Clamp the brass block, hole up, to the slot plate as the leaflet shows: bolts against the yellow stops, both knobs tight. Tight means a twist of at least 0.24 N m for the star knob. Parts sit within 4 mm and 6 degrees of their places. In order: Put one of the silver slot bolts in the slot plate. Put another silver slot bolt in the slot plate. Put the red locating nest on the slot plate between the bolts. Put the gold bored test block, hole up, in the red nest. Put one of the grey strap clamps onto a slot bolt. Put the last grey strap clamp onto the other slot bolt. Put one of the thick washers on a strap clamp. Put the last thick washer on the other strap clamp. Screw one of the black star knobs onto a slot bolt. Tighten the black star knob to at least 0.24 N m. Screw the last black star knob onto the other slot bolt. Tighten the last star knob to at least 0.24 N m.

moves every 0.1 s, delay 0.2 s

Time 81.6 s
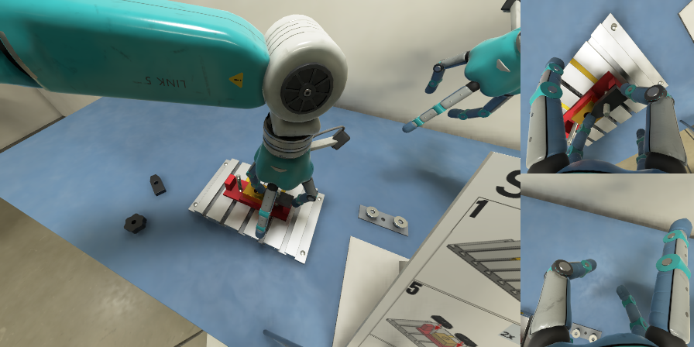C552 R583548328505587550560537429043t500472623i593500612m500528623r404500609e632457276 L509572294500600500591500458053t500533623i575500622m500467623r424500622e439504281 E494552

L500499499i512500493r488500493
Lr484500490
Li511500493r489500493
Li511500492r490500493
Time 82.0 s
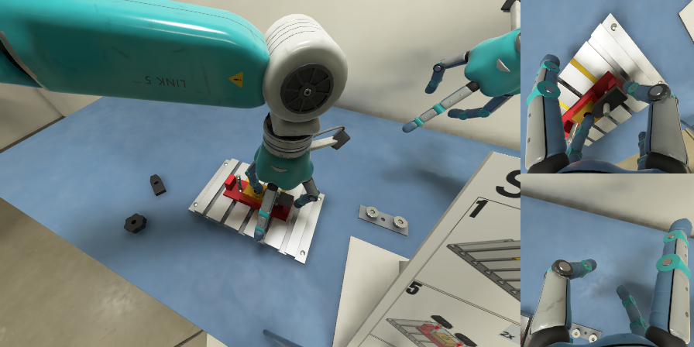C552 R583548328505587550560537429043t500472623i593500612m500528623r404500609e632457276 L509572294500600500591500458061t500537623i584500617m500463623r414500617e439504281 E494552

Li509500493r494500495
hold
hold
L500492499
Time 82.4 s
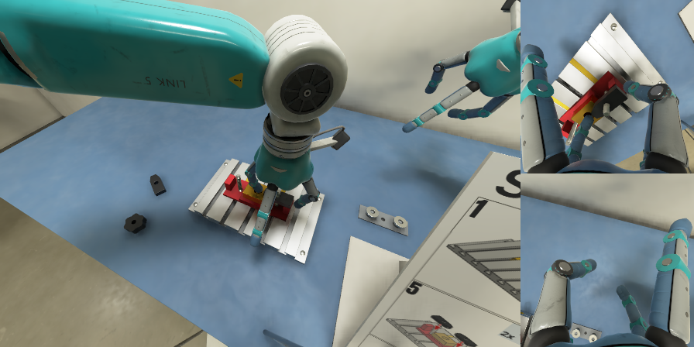C552 R583548328505587550560537429043t500472623i593500612m500528623r404500609e632457276 L509572294500600500591500458061t500537623i595500610m500462623r405500610e439504281 E494552

L499485500r499500499
L494475501504501498500
L486470502508503495500t500502500m500498500
L471478506516506491500e450494502
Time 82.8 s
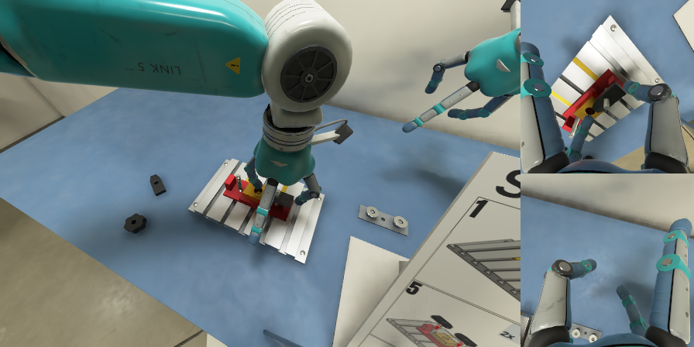C552 R583548328505587550560537429043t500472623i593500612m500528623r404500609e632457276 L508566294501600502590500457061t500537623i596500609m500462623r404500609e436502283 E494552

R499498499 L457490508523509488500t500502500
L450497507524511490500
L450499507520511495500
L451501509515511500500
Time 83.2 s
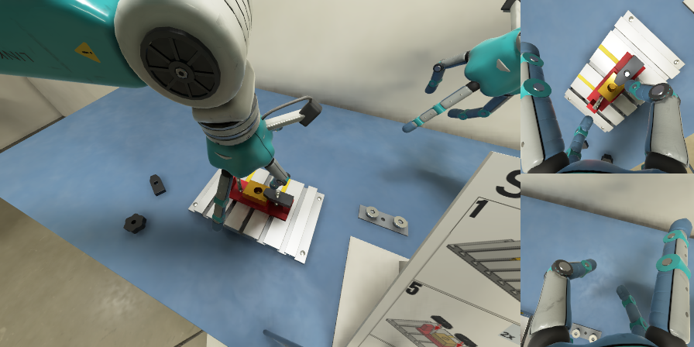C552 R583548328505587550560537429043t500472623i593500612m500528623r404500609e632457276 L492560298517594530585501447065t500539623i596500609m500461623r404500608e411499281 E494552

L451502510510510505500
L451505511504509509500
R500499499 L451509511497509511500
L452513512489510512500
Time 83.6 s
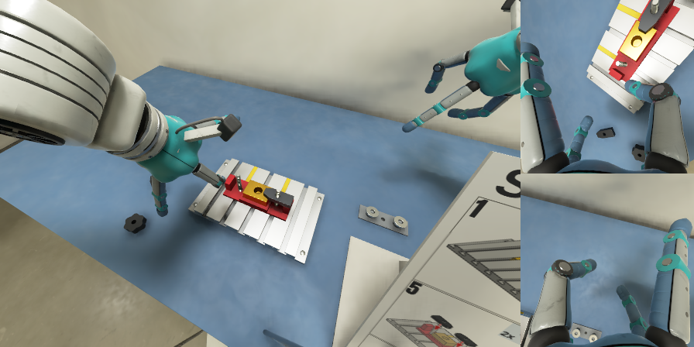C552 R583548328505587550560537429043t500472623i593500612m500528623r404500609e632457276 L471562303518589542575515436065t500539623i596500609m500461623r404500608e392493275 E494552

L453515512483510513500
L457516512479510512500
L462516510477509510500
L474511507482506506500
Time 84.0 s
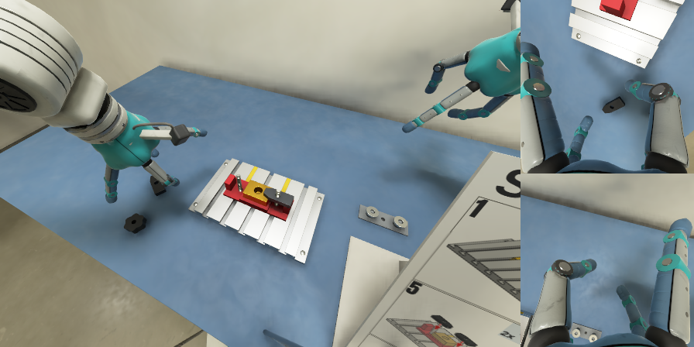C552 R583548328505587550560537429043t500472623i593500612m500528623r404500609e632457276 L451569308506598519562511422065t500539623i596500609m500461623r404500608e387482276 E494552

L484506503488504504500
L493502500494502502500
L498500500
hold
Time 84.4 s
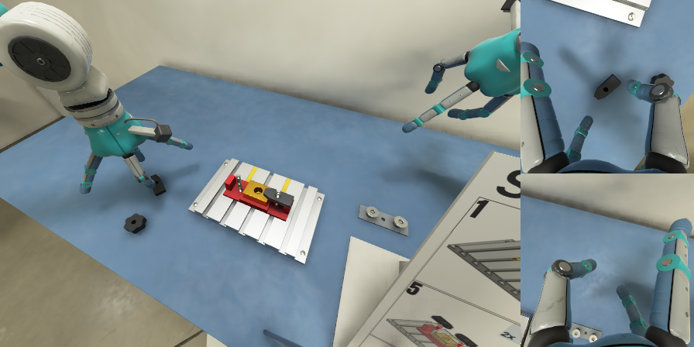C552 R583548328505587550560537429043t500472623i593500612m500528623r404500609e632457276 L443572309500600500556500417065t500539623i596500609m500461623r404500608e390481278 E494552

hold
L500504500
L501511500
L502518500
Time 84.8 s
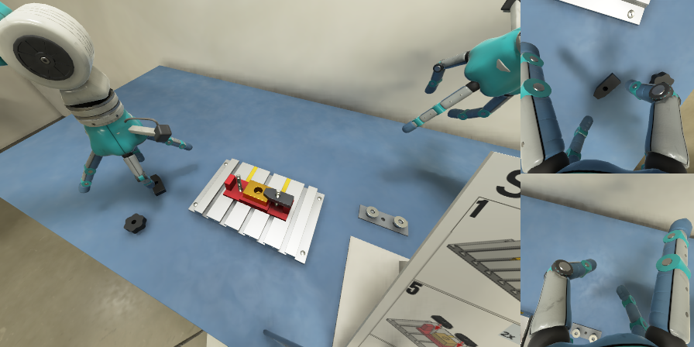C552 R583548328505587550560537429043t500472623i593500612m500528623r404500609e632457276 L443573310500600500557499418065t500539623i596500609m500461623r404500608e390481278 E494552

L502522501501501500500
L501520500
L500514499
L500506499
